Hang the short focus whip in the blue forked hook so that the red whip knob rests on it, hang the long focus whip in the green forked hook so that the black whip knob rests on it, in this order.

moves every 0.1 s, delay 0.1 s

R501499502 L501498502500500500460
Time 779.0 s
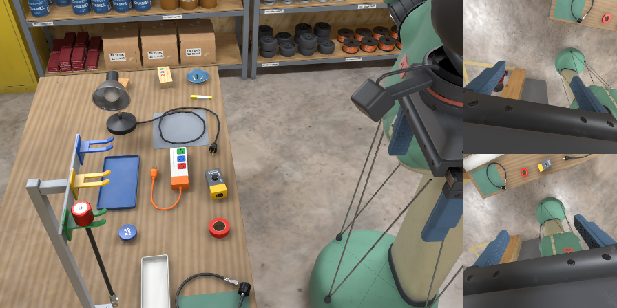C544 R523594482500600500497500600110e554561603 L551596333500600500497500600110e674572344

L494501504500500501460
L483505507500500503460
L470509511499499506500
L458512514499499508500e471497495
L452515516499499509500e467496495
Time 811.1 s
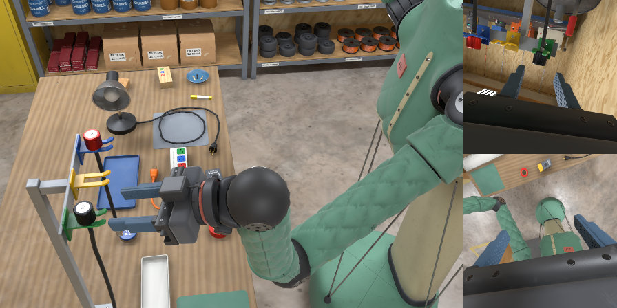C544 R523594482500600500497500600110e554561603 L463636360405527513486500401050e538735397

L523490498
L513494500
hold
hold
hold
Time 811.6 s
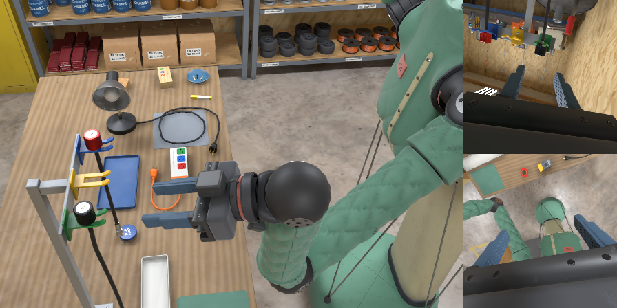C544 R522594482500600500497500600110e554561603 L471633359405527513486500401050e538734395

L502498501
hold
hold
hold
hold
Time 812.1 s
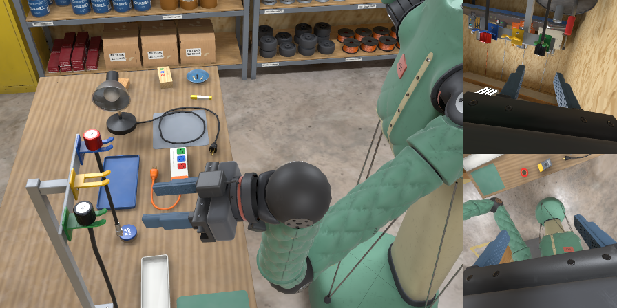C544 R523594482500600500497500600110e554561603 L472633359405527513486500401050e538734395

hold
hold
hold
hold
hold
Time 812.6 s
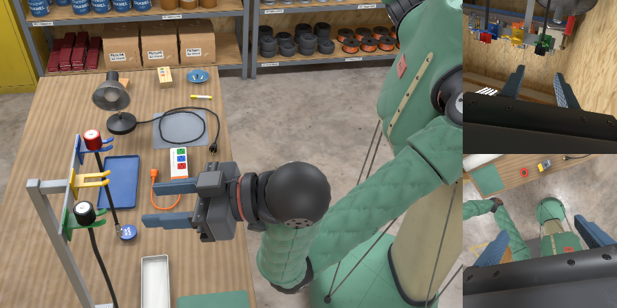C544 R523594482500600500497500600110e554561603 L472633359405527513486500401050e538734395

hold
hold
hold
hold
hold
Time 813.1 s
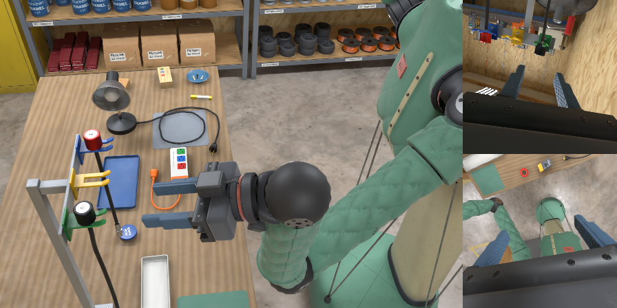C544 R523594482500600500497500600110e554561603 L472633359405527513486500401050e538734395

hold
hold
hold
hold
hold
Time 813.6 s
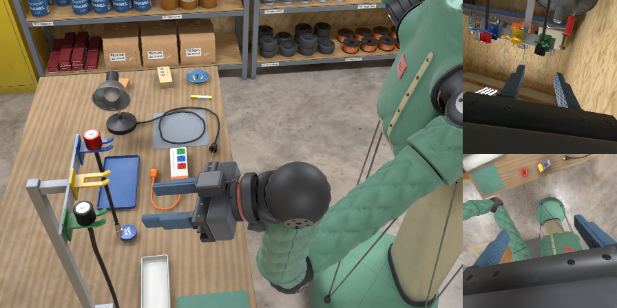C544 R523594482500600500497500600110e554561603 L472633359405527513486500401050e538734395

done
